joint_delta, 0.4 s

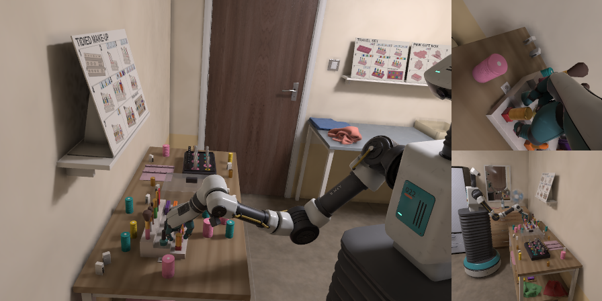R joints 31 14 88 2 -78 -7, 583 -369 70, -1 -26 -97, 100 0 -1, 19, tips 15 23 125, 15 70 126, 6 44 68, -10 41 59, -21 40 54. Torso joints 312. Base. Camera 716 479 751, -28 -88 -39, -96 27 8

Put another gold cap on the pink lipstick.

R504466508465488500498t500502500i500499499m500499506r500500506l501500504 B500500500
